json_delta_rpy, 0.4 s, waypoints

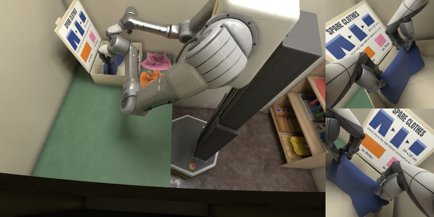R 720 -177 933, 14 7 -99, 88 45 16, 2, tips 17 39 134, 24 59 137, 2 57 137, -11 52 131. L 672 -40 936, 16 -3 -99, -98 14 -16, 2, tips 16 -38 134, 24 -55 136, 7 -56 137, -11 -52 132. Base. Camera 99 537 1654, 16 -47 -87, -92 -38 3

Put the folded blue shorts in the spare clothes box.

{"right": {"position": {"x": -57.5, "y": -22.3, "z": -60.3}, "rotation": {"roll": -4.4, "pitch": 8.3, "yaw": -0.2}, "grip": 0.00, "thumb": {"thumb_x": 4.1, "thumb_y": 32.8, "thumb_z": -15.2}, "index": {"index_x": -3.7, "index_y": -21.3, "index_z": -9.6}, "middle": {"middle_x": 2.9, "middle_y": -14.2, "middle_z": -7.5}, "ring": {"ring_x": 0.1, "ring_y": -0.5, "ring_z": -0.6}}, "left": {"position": {"x": -58.6, "y": -21.0, "z": -61.3}, "rotation": {"roll": 1.6, "pitch": 9.7, "yaw": 0.0}, "grip": 0.00, "thumb": {"thumb_x": 3.9, "thumb_y": -33.7, "thumb_z": -15.0}, "index": {"index_x": -4.2, "index_y": 20.9, "index_z": -9.8}, "middle": {"middle_x": -2.3, "middle_y": 14.3, "middle_z": -8.1}, "ring": {"ring_x": 0.0, "ring_y": 1.0, "ring_z": -0.4}}, "base": {"forward": 0.2, "left": 0.0, "turn_left": 0.0}}
